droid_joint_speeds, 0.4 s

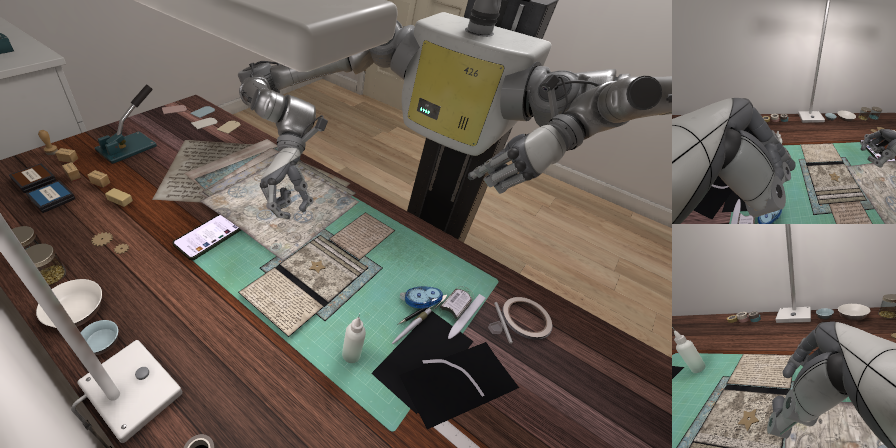R joints 44 54 -37 117 -133 58 -95, 602 -82 116, 12 65 -75, 99 -14 4, 15, tips 16 29 122, 18 73 124, 7 47 80, -11 44 71. L joints 47 115 -32 143 -103 30 -85, 430 214 289, 23 -61 -76, -97 -17 -16, 0, tips 22 -48 87, 19 -50 134, 6 -47 80, -11 -43 71. Torso joints 591. Camera 1074 375 696, -59 -43 -68, -64 76 8

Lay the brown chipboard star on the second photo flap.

[0.00, 0.04, 0.02, 0.01, 0.04, -0.01, -0.01, 0.86, 0.000, 0.000, 0.000, 0.000, 0.000, 0.000, 0.000, 0.000, 0.000, 0.000, 0.000, 0.000, 0.00, 0.00, 0.00, 0.00, 0.00, 0.00, 0.00, 1.00, 0.000, 0.000, 0.000, 0.000, 0.000, 0.000, 0.000, 0.000, 0.000, 0.000, 0.000, 0.000, 0.000]
